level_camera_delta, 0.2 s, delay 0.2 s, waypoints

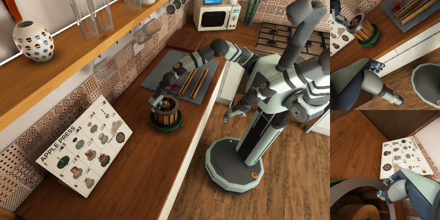R -59 787 695, -2 100 3, -82 0 -57, 4, tips 13 26 104, 13 49 105, 6 38 53, -9 36 47. L 375 781 635, 39 92 9, 91 -37 -17, 81, tips 13 10 103, 18 -89 104, 3 -89 105, -11 -90 102. Base. Camera 941, -1 75 66, 100 1 0

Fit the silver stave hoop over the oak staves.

R500506500500500500496t501509497i502490497m500500500r500500500 L500500500500500501500 B500500500
